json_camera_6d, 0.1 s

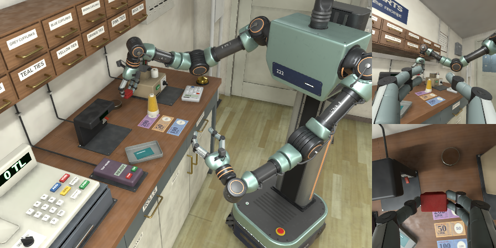R -275 -150 1467, -28 73 63, 47 -46 75, 45, tips 0 -32 145, 12 30 146, -12 30 147. L 65 36 1154, -42 -79 44, 90 -29 33, 46, tips 0 32 146, 12 -31 147, -12 -31 147. Camera 1688, -1 -80 -59
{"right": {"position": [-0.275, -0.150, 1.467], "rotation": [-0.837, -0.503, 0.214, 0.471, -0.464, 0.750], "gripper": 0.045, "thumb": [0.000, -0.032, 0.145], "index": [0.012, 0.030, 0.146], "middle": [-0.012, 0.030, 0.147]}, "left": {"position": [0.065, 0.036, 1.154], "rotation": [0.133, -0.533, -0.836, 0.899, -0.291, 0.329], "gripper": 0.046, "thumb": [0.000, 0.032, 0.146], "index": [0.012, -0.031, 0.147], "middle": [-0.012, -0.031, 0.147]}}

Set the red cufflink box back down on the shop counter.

{"right": {"position": [-0.298, -0.142, 1.513], "rotation": [-0.808, -0.509, 0.296, 0.540, -0.440, 0.718], "gripper": 0.030, "thumb": [0.000, -0.015, 0.141], "index": [0.012, 0.019, 0.144], "middle": [-0.012, 0.018, 0.144]}, "left": {"position": [0.065, 0.037, 1.154], "rotation": [0.134, -0.532, -0.836, 0.899, -0.290, 0.328], "gripper": 0.047, "thumb": [0.000, 0.033, 0.146], "index": [0.012, -0.031, 0.147], "middle": [-0.012, -0.031, 0.147]}}
